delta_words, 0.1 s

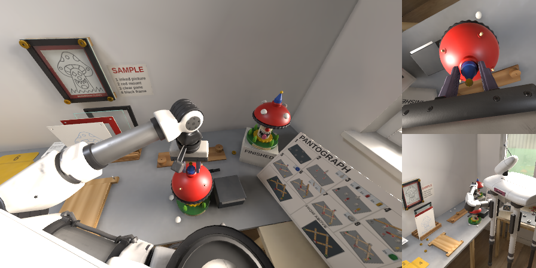R -35 409 263, 0 100 -1, -100 0 3, 37. Base. Head 18 43. Camera 1416, 0 68 74, 100 0 0

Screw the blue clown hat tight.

R right 1 ccw 16 B500500500
